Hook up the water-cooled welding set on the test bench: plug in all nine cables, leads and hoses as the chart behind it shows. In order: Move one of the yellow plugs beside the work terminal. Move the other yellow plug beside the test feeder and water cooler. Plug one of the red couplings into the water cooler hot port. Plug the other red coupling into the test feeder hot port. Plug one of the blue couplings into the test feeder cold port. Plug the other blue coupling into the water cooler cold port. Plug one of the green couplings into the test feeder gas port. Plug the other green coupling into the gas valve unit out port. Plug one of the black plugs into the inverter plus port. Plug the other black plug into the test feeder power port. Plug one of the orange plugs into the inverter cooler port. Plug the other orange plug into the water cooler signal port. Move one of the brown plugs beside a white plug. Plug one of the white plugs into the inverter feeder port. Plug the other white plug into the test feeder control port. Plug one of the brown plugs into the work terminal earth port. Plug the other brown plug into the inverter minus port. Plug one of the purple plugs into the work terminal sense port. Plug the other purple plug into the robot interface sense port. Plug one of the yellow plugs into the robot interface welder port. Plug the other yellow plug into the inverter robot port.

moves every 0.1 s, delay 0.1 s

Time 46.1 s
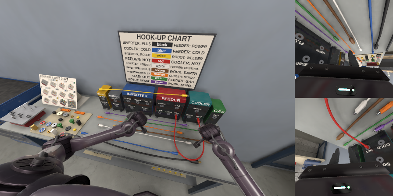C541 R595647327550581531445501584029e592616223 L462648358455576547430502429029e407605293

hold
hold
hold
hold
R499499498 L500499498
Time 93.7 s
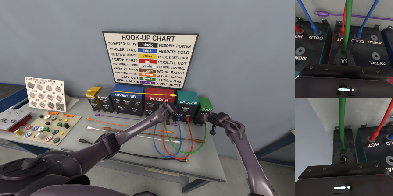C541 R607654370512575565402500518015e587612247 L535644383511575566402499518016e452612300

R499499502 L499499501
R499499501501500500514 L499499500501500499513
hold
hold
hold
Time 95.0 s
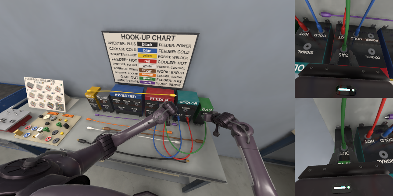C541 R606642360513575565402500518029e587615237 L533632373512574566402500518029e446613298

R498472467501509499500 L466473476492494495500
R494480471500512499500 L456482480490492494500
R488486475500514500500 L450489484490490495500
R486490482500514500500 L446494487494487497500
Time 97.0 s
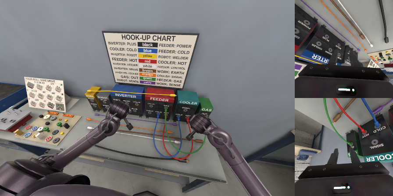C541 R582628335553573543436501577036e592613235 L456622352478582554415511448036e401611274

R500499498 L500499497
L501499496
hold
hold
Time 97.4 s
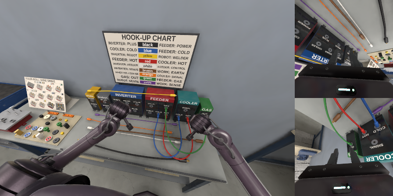C541 R582628335553573544436501576036e592613234 L456622351478582554415511448036e400610274

hold
B499502499
B494508498
R499499498 B487518496
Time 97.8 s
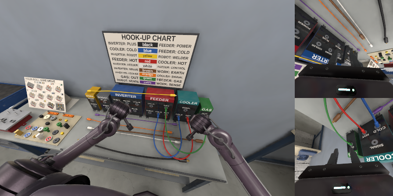C541 R582628335553573543436501576036e591613234 L456622351478582553415511448036e399610274

B479528493
B473537491
B469544490
B466548489
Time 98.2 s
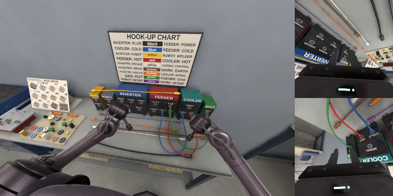C541 R581628335553573544436501576036e594613235 L455621351478581554415511448036e401610274

L500501501 B464550488
B464550488
B466549488
B469545489
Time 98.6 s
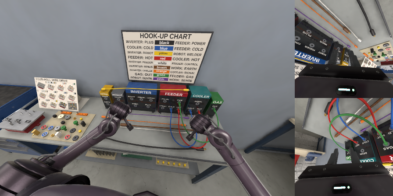C541 R582628335553573544436501577036e596613236 L456622351478582554415511448036e404610275

B472539491
B477531493
B484523494
B491513496
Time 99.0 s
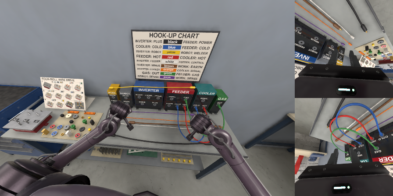C541 R583627336553572544436501577036e594614235 L457622352478582554415511448036e403611276

hold
hold
hold
hold
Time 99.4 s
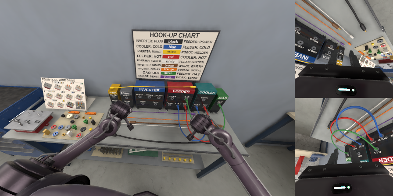C541 R583628335553573543436501577036e592613234 L457622352478582553415511448036e401611275

hold
hold
hold
hold
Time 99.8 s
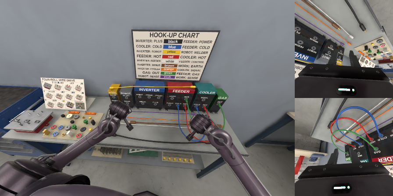C541 R582627335553573544436501576036e593613235 L456622351478582554415511448036e401610275

hold
hold
R490499507 L490503496501496500500
R478499516 L479508494503491501500
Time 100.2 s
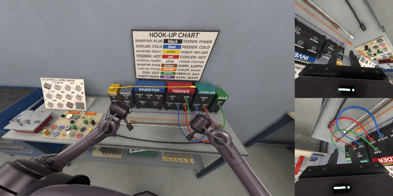C541 R580628337553573544436501576036e591613237 L454622351477581553417511446036e398610274

R469499524500500501500 L471512494503487502500
R464499529 L466514493503484501500
R462499531500499501500 L466515492504483501500
R464499529 L469516492504484502500
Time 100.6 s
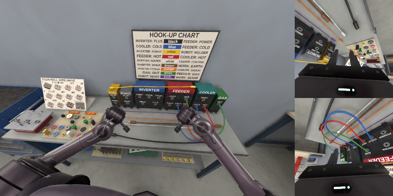C541 R568628348552573543436501576036e587611248 L443628349465578551428513431036e391603272

R471499524501500501500 L475521493502484502500
R478499520 L482528495500484501500
R485500515500501501500 L494537498496485500500
R491500511499502501500 L503544500494486499500
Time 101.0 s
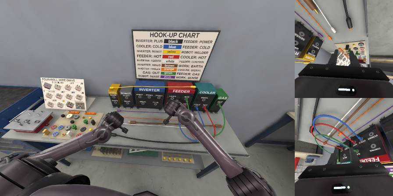C541 R556628359552574543436500577036e579607261 L433640347451577542447512416036e387597272

R494499508500502501500 L508547501493487499500
R495499507500502501500 L509546501493488499500
R496499506 L508539500494489499500
R497499504500501500500 L506530499496491499500
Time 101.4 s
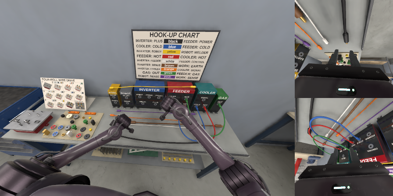C541 R553628363553575541439500579036e573604267 L436662348445581521468502405036e401610276

R499499501 L503515499
L502504499
L501499498500500500500
hold
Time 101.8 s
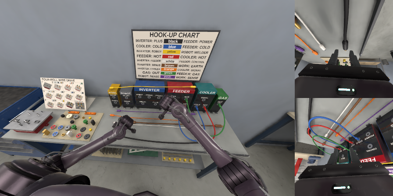C541 R552628364553575540439500579036e573603268 L437667348445582517471501404036e404612276

hold
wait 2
L500499499
R501499499 L500498499
hold
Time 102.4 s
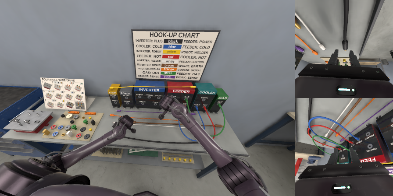C541 R552628364553575540439500579036e573603268 L437667348445582517471501404036e404612276

hold
R501499498
hold
L499502499500498501495
L495507499501495504500
L492510500501493507500
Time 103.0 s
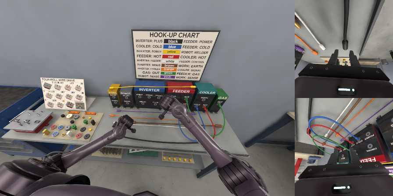C541 R552628364553575540439500579036e573603268 L436667348444581516473501404036e404612277

L491511500501492508500
L492514500501494506500
L494517499501497502500
L496516498
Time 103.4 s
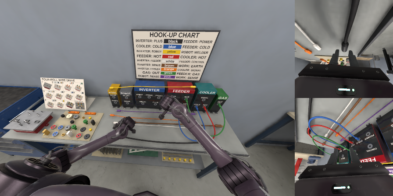C541 R552628364553575540439500579036e573603268 L432673349434575511483500401031e406611281

L498512498500500500500
L500507499
L501503499
hold
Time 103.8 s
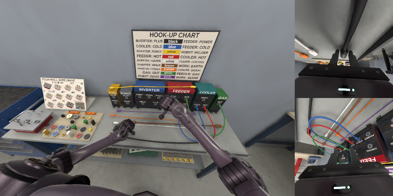C541 R552628364553575540439500579036e573603268 L431679349434574511484500401031e408613281

hold
L501499499500500500469
hold
hold
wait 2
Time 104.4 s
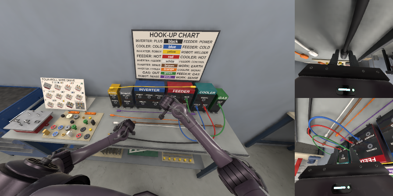C541 R552628364553575540439500579036e573603268 L431679349434574511484500401023e408613281

hold
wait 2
R501499495501502502500 L497485497504501500500
R501500491502505504500 L493470496508503501500
R501499488502507505500 L489460495511504501500
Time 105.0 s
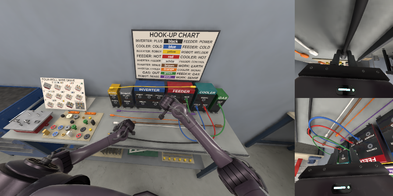C541 R552628363552575540441498581036e573604266 L430675348434574515482504402023e402609280

R502499484503508506500 L486454495513504501500
R502501479504508507500 L481454498513504503500
R502504472504509508500 L475460503513503506500
R501508463504509510500 L467468511513501509500
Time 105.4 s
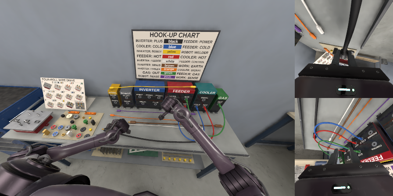C541 R553628357550578538450490586036e574607263 L424658347434569531476520405023e391597281

R501513457505509511500 L461476516513499510500
R499521461504510509500 L459479515512499510500
R496529470501511506500 L461479513510500509500
R494537481497512501500 L465479510508500508500
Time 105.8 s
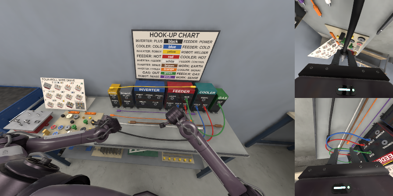C541 R552634341543582537465478591036e578615249 L408646354426551543472535410023e382581284

R493542490493513496500 L468481507507500507500
R492545496492514495500 L470481506507501506500
R492545497492514495500 L472481505506501505500
R493539497494511496500 L477482503505501504500
